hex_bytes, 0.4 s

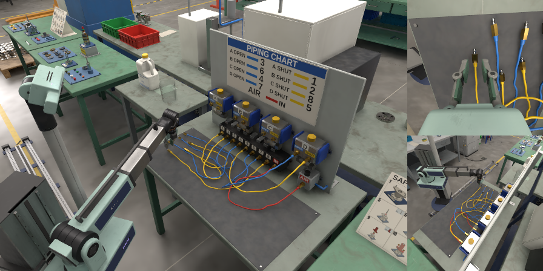R -246 1062 1322, -16 97 20, 77 0 64, 28. Base. Camera 1125, -3 61 80, 100 4 0

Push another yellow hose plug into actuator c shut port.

7908019AA8088007E4B66800800800
